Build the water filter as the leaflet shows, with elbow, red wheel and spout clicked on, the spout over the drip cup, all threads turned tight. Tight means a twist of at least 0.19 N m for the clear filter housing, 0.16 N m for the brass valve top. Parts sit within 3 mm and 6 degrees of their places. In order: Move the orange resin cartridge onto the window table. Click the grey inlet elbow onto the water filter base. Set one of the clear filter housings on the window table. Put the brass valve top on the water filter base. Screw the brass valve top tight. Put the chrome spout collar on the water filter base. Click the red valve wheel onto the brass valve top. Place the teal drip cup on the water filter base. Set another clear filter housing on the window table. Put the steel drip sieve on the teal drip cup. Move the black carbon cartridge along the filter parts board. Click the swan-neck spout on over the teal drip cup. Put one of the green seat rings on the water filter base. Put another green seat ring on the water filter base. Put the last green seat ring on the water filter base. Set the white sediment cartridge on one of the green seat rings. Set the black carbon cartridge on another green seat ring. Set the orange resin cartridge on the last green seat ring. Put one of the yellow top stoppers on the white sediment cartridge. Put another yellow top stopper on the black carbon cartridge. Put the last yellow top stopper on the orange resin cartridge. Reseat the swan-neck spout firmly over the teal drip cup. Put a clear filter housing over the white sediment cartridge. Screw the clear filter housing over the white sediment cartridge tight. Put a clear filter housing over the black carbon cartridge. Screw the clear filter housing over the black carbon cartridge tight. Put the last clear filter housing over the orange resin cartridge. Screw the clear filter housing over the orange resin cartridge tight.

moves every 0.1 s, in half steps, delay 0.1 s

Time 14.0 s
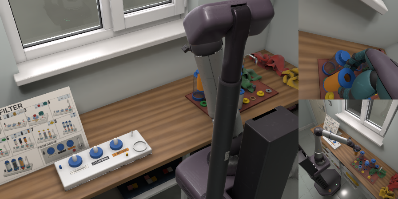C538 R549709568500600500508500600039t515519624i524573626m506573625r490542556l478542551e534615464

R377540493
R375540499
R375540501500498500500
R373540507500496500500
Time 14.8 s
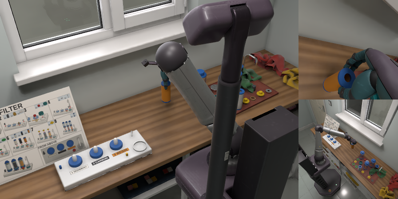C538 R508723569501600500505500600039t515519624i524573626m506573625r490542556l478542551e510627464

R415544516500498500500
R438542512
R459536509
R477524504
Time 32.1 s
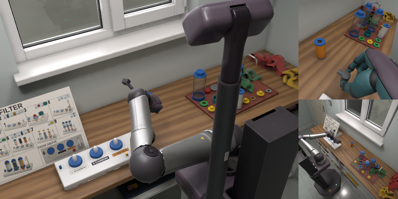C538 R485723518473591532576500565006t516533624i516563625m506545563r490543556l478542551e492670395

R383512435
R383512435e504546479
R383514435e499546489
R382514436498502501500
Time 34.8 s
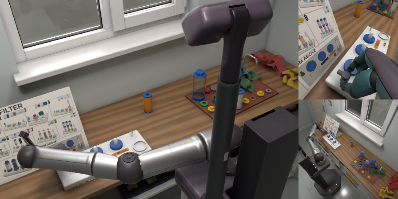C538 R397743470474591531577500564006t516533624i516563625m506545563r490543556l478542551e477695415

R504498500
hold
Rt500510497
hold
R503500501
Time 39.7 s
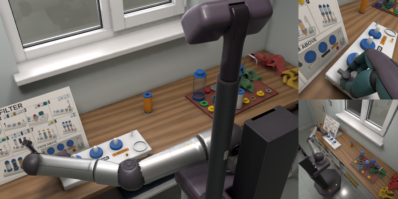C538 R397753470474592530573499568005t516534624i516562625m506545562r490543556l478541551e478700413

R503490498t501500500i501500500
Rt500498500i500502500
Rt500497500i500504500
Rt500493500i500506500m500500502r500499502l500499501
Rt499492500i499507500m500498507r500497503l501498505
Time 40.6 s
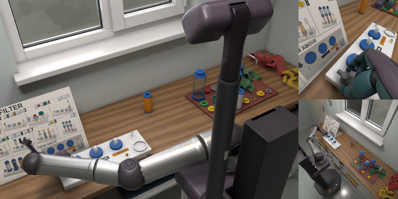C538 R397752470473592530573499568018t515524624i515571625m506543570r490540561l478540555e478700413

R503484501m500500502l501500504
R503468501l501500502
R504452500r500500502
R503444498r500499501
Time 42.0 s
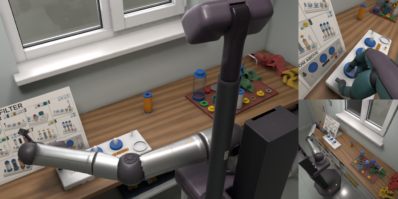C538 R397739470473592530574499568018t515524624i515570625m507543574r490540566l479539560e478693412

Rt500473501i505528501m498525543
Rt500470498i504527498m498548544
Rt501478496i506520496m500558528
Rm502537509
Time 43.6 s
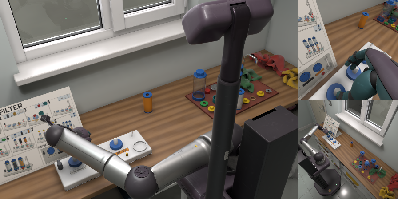C538 R418732482472593523564500577060t515509625i524585626m506584626r490540566l479539560e488688395

R616468568497480495500t501510499i500494500m500494499r500500499l500500499e524454477
R616468568497480495500t500498500i500499500m500501500r500500501l500500501
R616470568499480494500
R616470568499480494500i500501500
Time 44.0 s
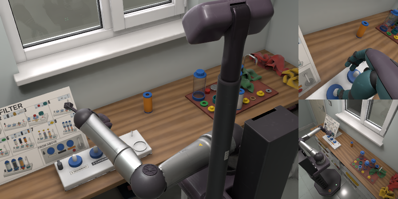C538 R437727494472594517554501584050t515515624i524581625m506579625r490540565l479539559e492679390

R616472568498480492500
R617472570498480492500e511418528
R617472570499480494500e513414539
R616474568499480494500e516406549
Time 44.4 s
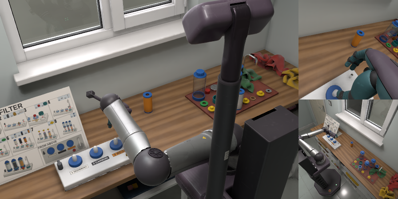C538 R457722506474596512543500591056t515511624i524582625m506582625r490540566l479539560e495665392

R616474568499480494500e523398561
R616474568499480494500e529392573
R616476568499480494500e538390584
R616476568499480494500e550388593
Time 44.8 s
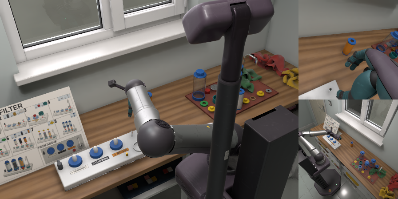C538 R476718518476597508531500595056t515511624i524582625m506582625r490540566l479539560e499647402

R616478568499480494500e561390601
R616478568499478494500
R616478568501478493500
R616480568501478493500
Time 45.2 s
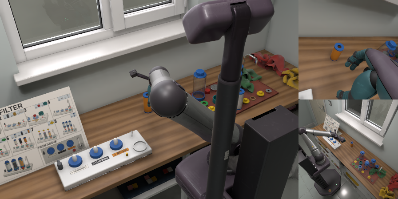C538 R496714530479598504519501598056t515511624i524582625m506582625r490540566l479539560e509627420

R618480567501480493500
R618482567501480493500
R616480568501480493500
R615480566501480493500e573476578
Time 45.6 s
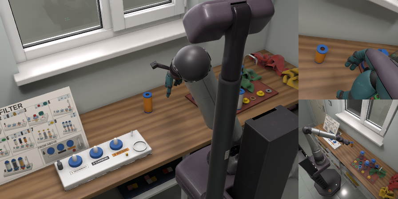C538 R515711542482598501506500600056t515511624i524582625m506582625r490540566l479539560e527614439

R613480567501480493500e550488573
R615484566501480493500e530498575
R615484566502480495500e519506579
R618486567502478495500e509514586
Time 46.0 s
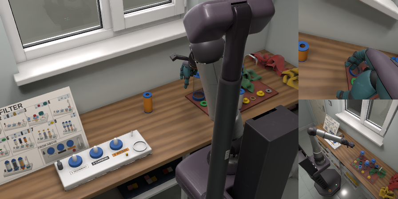C538 R534708553487599499494501600056t515511624i524582625m506582625r490540566l479539560e537611452

R618486567502478495500e506520593
R618488567503478494500e509524598
R618488567503480494500
R618488567503480494500
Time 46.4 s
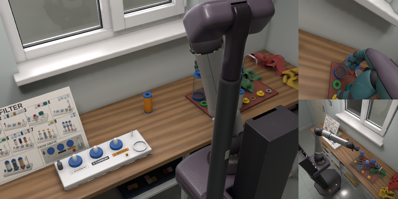C538 R554706565490600498481500598056t515511624i524582625m506582625r490540566l479539560e538614468

R618490567502480495500
R618492567502478495500
R617492565503478494500e551552600
R614494565503480494500
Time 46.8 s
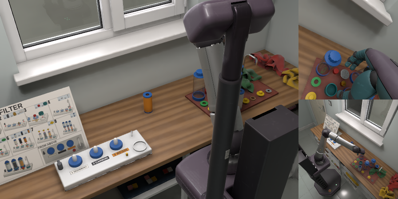C538 R574704578495600498469501595056t515511624i524582625m506582625r490540566l479539560e544620486

R609496560503482494500
R597504554503484496500
R582514544503486496500
R561520532503488498500
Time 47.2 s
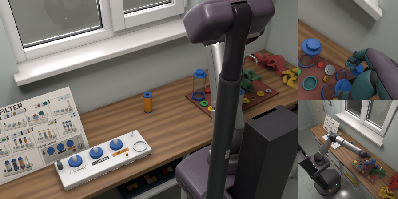C538 R593704589498600499458501591056t515511624i524582625m506582625r490540566l479539560e554629501

R541522520503492498500
R523516512
R509510504502498499500
hold
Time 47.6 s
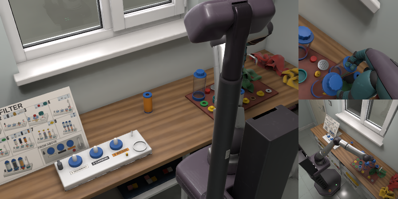C538 R602707594499600500453500588056t515511624i524582625m506582625r490540566l479539560e562635507

R501500497
hold
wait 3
R495498496
hold
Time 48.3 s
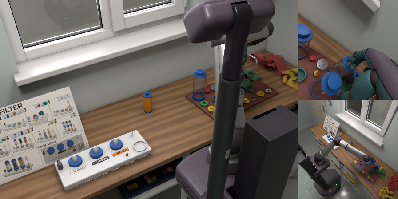C538 R602708594500600500453500588056t515511624i524582625m506582625r490540566l479539560e562636507

hold
hold
hold
R498508497e492506507
R498522497
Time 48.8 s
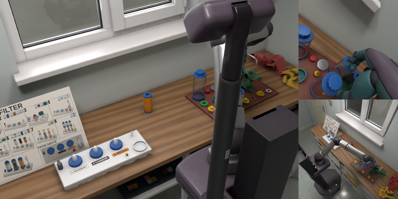C538 R602708594500600500453500588056t515511624i524582625m506582625r490540566l479539560e562635507

R498540497
R499552498
R501554497
R501550497
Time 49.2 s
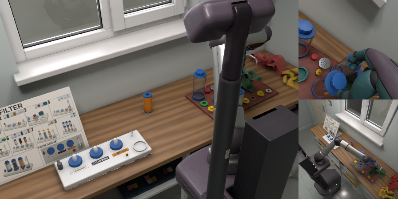C538 R601716594500600500453500588056t515511624i524582625m506582625r490540566l479539560e561638510

R501540497
R498530497
hold
R498506497
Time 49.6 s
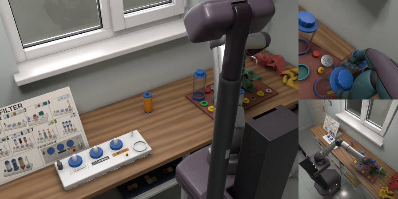C538 R602722594500600500453500588056t515511624i524582625m506582625r490540566l479539560e562639511

hold
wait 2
Rt500506500i500495500m500495500
hold
Ri500495500
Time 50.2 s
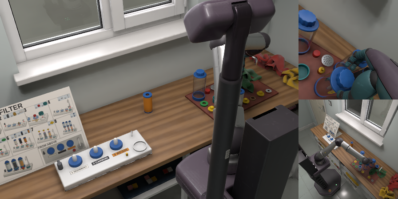C538 R601722594500600500453500588054t515512624i524581625m506581625r490540566l479539560e562639511

Rt500504500i500495500m500495500
Rt500504500
Rt500504500i500496500m500496500
Rt500504500i500496500m500496500
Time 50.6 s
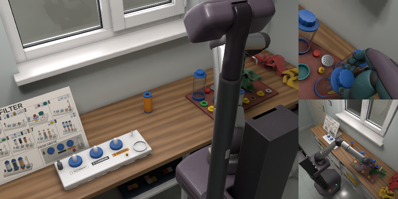C538 R601722594500600500453500588041t515518624i524574625m506575625r490540566l479539560e562639511

Rt500504500i500496500m500496500
Rt500499500i500496500m500496500
Rt500503499i500499500m500499500
Rt500508498i500499499m500498499r500500498l500500498
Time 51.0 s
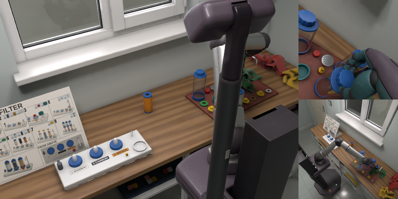C538 R601722594500600500453500588037t515519625i524571625m506571625r490540566l479539560e562639511

Rt501514497i500497499m500497498r500500497
Ri499496499m500496498l501500497
Ri499495499m500495498r500500497
Rt500510499m500494499r500500497l501501497
hold
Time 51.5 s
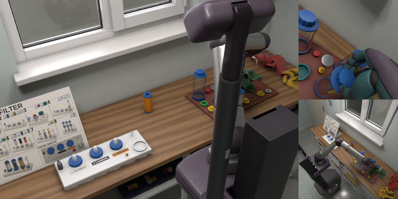C538 R601722594500600500453500588035t515522624i524572625m506572625r490540563l479539557e562639511

Rr500500497l500500498
Rr500500497l500500498
R499494498
R499478498t501511498r500501497l500501498
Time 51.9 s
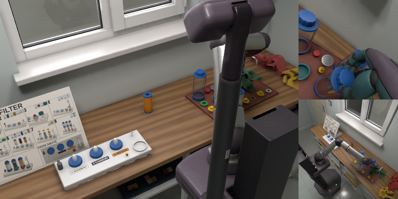C538 R601722594500600500453500588035t515521624i523571625m506572625r490540560l479540554e562639511

R495456498
R486426496
R475402496500498500500r499501499l500501499e475470472
R458386494500496500500
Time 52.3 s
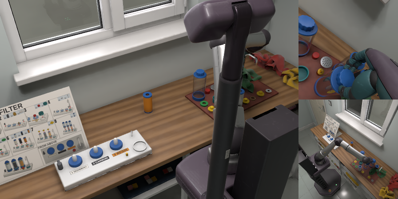C538 R600714594500600500453500588035t515521624i524571625m506572625r491541557l479541552e560636508

R442380494
R433380494500494500500r500502499l500500499
R425384494500494500500
R420388492500492500500e464470460
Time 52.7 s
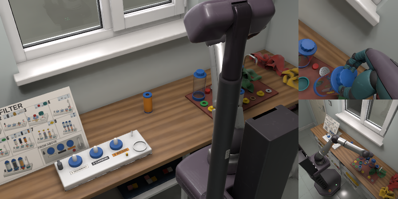C538 R592697593500600500451500587035t515521624i524571625m506572625r490542556l478542551e556630502

R411394492500492500500
R399412492500492500500
R388430492500490500500
R375456490500488500500
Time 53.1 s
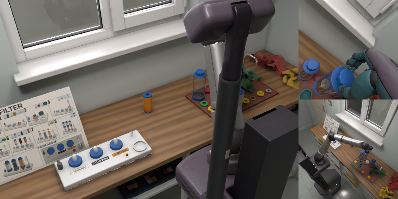C538 R577679593500600500447500585035t515521624i524571625m506572625r490543556l478542551e550625495

R368474489500488500500
R363490489500488500500e450490468
R366504490500488500500e450494473
R373522491501488502500e453498478
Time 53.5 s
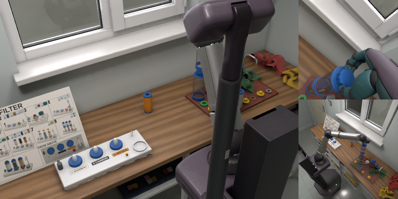C538 R555674591500600500441500581035t515521624i524571625m506572625r490543556l478542551e543622488

R382542490501490502500
R398570490499492503500
R411592492500492500500
R425608494500494500500
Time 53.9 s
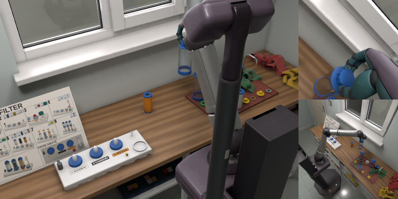C538 R534680590500600500436500577035t515521624i524571625m506572625r490543556l478542551e535622485

R433614494500494500500e466522512
R439614493500494500500e467526519
R444608495e471528521
R456596495501496502500e478524522
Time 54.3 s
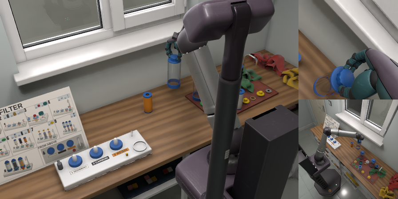C538 R521700589500600500433500574035t515521624i524571625m506572625r490543556l478542551e529625487

R468582495
R479562496
R487544498
R495524498
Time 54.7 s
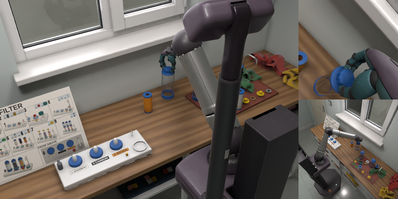C538 R514716588499600500432500573035t515521624i524571625m506572625r490543556l478542551e526629490

hold
hold
hold
hold
hold
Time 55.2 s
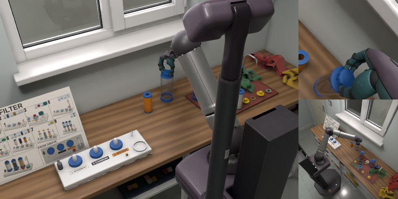C538 R514718588499600500432499573035t515521624i524571625m506572625r490543556l478542551e526630491

hold
R504498500
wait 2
Rt499511498m500494498
hold
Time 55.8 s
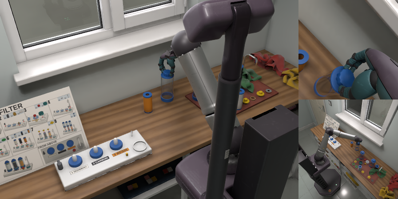C538 R514718588499600500432499573035t515521624i524571625m506572625r490543556l478542551e526630491

hold
R500510500503500496500
R498524501502500495500
R497532499502498495500
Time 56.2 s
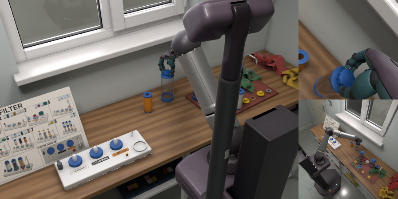C538 R514719588499600500432499573035t514521624i523571625m506572625r490543556l478542551e526630491

R499530498
R502520499
Rt501511498
hold
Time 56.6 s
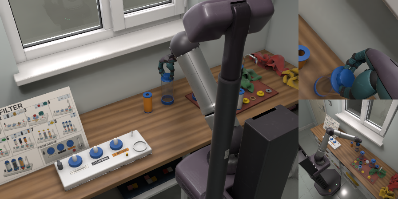C538 R514724589502600501431501573035t514521624i523571625m506572625r490543556l478542551e525632493

R501498497
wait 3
Rt501508499i500497500m500496499
Rt500503500i500499500m500498500
R502496499t500499500i500501500m500501500
R502494499t500497500i500503500m500503500
R502486499t500495500i500505500m500505500
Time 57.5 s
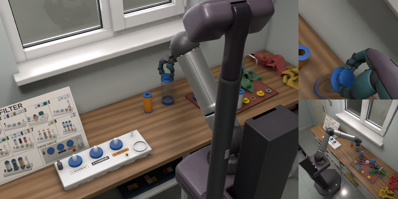C538 R514724589502600501431501573038t515520625i524572625m506573625r490543556l478542551e525632493

R502476499t500492500i500508500m500508500r500498504l500499504
R501470497t500494500r500499503l500499503
R502468499r500498507l501498506
R502476499m500501500r500499504l500500503
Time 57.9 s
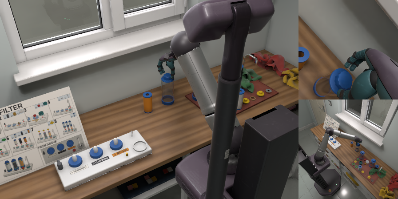C538 R513720589502600501431501573053t514513625i524580625m506581625r490542560l478540554e525630491

Rr500500504l500500503
Rr500500502l500500502
Rr500500502
Rr500500502
Rr500500502l501500501
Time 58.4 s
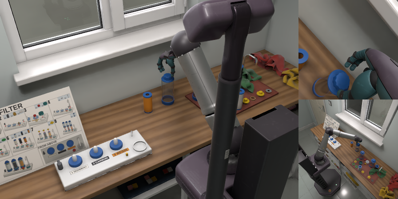C538 R514718589502600501431501573053t514512625i524580625m506581625r490541564l478540558e525630491

R509494500500498500500t501505500i500495500m500495500r500499502l501499502
R523484501502492499500r500499501
R546476504502482499500m500495500e523498512
R572472506503472498500t500504500i500496500m500496500e538500522
R594476509503464498500t500502499i500499500m500499499e549506534
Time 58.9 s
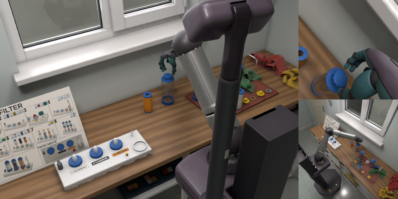C538 R516716589502600502428501569045t515517625i524576625m506576625r490540566l479539560e527629491

R607484511505458497500t500507499i500497500m500497499r500500498l500501498
R614494512505454497500t500502500i500500501m500499500r500500499l500500499
R617498512505454497500t500505500i500498500m500497500r500500499l500500499
R619498512505454497500t500501500i500499500m500500501r500500501l500500501
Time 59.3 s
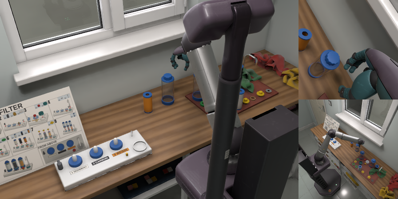C538 R533713591504600505414500551037t515522624i524573625m506573625r490540565l479539559e537631498

R619498512506454499500t500499500i500500499
R619500512506452499500i500501500e575546557
R619502512506452499500e577554556
R616508511506454499500e580562556
